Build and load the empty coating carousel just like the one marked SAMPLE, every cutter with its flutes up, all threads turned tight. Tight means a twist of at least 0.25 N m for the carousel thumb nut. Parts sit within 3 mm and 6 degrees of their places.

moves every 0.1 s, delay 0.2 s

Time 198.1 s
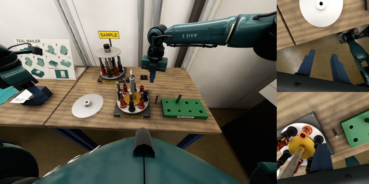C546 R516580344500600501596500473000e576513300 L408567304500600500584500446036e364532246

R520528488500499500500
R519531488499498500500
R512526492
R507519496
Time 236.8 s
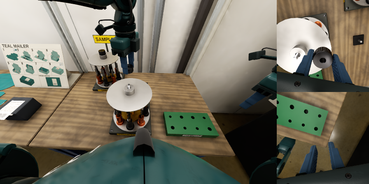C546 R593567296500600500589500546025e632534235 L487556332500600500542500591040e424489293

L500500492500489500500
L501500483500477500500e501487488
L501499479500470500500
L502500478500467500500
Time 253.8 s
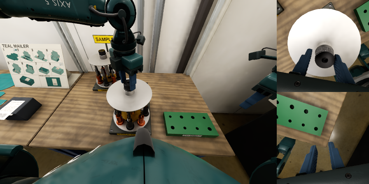C546 R593567296500600500589500546025e632534235 L488562315499600500581500441048e416495294

L500500500500444500500
L500500499500443500500
L500500500500444500500e510482487
L500500500500445500500
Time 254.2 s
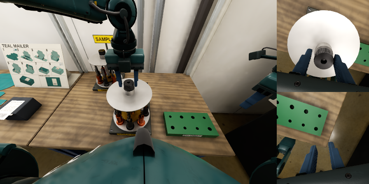C546 R593567296500600500589499546025e632533235 L488562315500600500597500525048e419488290

L501500499500445500500
L501500499500444500500
L500500500500444500500
L500500500500444500500
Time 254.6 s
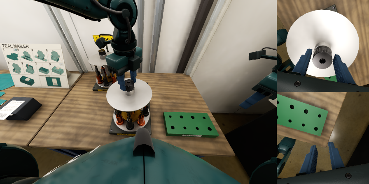C546 R593567296500600500589499546025e632533235 L488562315500600500545500589048e425480283

L501500500500444500500e521483481
L501500500500459500500e519485483
L500500500500482500500
hold
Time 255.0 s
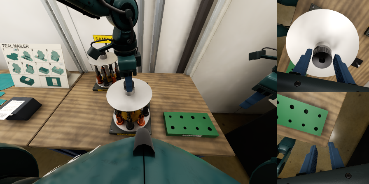C546 R593567296500600500589499546025e632533235 L488562315500600501463499593048e433473276

hold
L500500500500501500460
L501500500500501500460
L500500500500500500460
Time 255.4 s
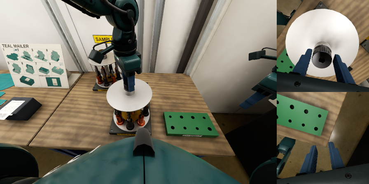C546 R593567296500600500589499546025e632534235 L488562315500600500456499590047e433473276

L500500501500500500490
L500500501500500500490
L500500501500515500490
L499500501500539500500
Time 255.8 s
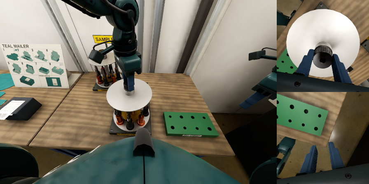C546 R593567296500600500589499546025e632534235 L488562315499600500459500591039e433473276

L499500501500552500500
L499499501500556500500
L499499501500556500500
L499499501500556500500
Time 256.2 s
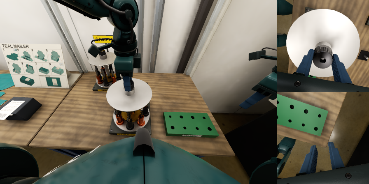C546 R593567296500600500589500546025e632534235 L488562315499600500525500597039e426479282

L499499501500556500500
L499499502500557500500e488516512
L498499502500557500500
L498499502500556500500
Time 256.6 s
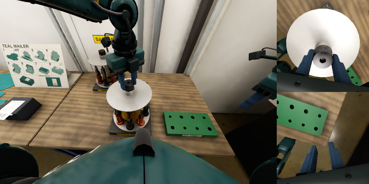C546 R593567296500600500589500546025e632534235 L488562315499600500590500543039e420486289

L498499502500555500500
L498499502500556500500e493515509
L497499502500556500500
L497499502500556500500
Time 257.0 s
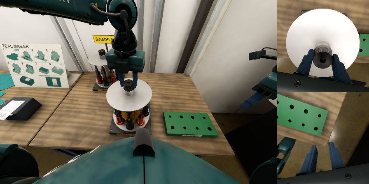C546 R593567296500600501589500546025e632533235 L488562315500600500591500459039e417494294

L497499502500556500500e494514508
L497499502500555500500
L497499502500555500500
L496499503500556500500e496513505
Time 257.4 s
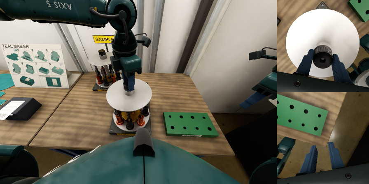C546 R593567296500600501589500546025e632534235 L488562315500600500529500404039e415500298

L496499503500557500500e496511504
L496499503500557500500
L496499503501556501500
L496499503501556501500
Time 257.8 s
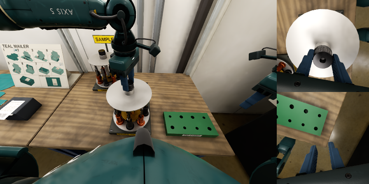C546 R593567296500600501589500546025e632534236 L488562314500600500445500416039e414506300

L496499504501556501500e498510504
L496499504501555501500e499508503
L496499504501556500500e499510503
L496499504501556500500e499510503
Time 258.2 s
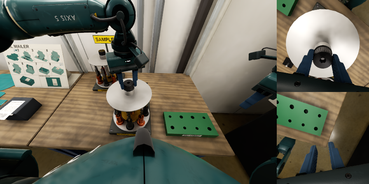C546 R593567296500600501589500546025e632534236 L488563314500600500401500488039e413512303

L496499504501555500500e499510503
L496499504501555500500e499510503
L496499504501556500500e499511503
L496499504501556500500e500508502
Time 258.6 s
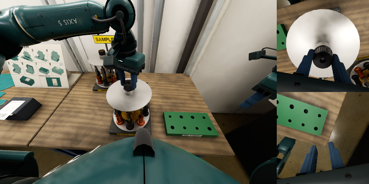C546 R593567296500600501589500546025e632534236 L488562314500600499426500568039e414517305

L496499504501542500500e499506501
L496499504501518500500
hold
hold
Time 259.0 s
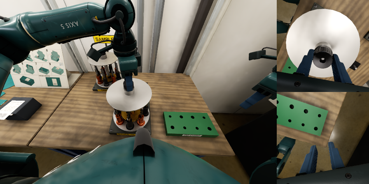C546 R593567296500600501589500546025e632533236 L488562314500600500477500597039e414519306

L499500501500500500500
hold
hold
hold
L500500500500500500500
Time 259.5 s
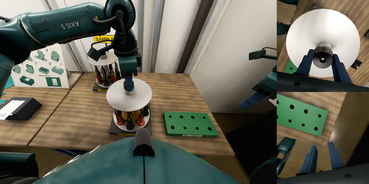C546 R593567296500600501589499546025e632533235 L489562314500600500478500597039e414519306

hold
hold
hold
L500500500500500500510
L500500500500500500509
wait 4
L500500500500499500500
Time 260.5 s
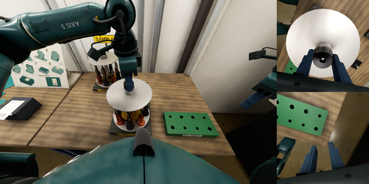C546 R593567296500600500589499546025e632533235 L489562314500600500478500598047e415519305

L499500501501481500500
L497499503501458500500
L497499503500447500500
L499499501500445500500e498489496
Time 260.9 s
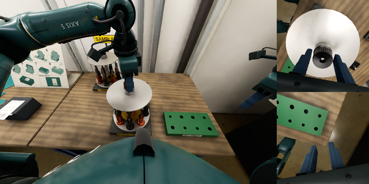C546 R593567296500600500589500546025e632533235 L488562314500600501458499591048e414518305

L500499501500444500500
L500499501500443499500e499487495
L500500501500443499500
L500500500500444500500
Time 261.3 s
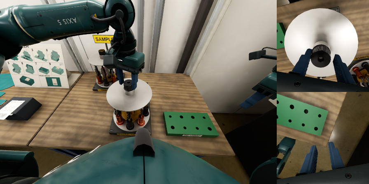C546 R593567296500600500589499546025e632533235 L488562315499600500404499527048e413513303

L500500500500444500500
L501500499500444499500e500486494
L500500499500444500500
L500500500500443500500
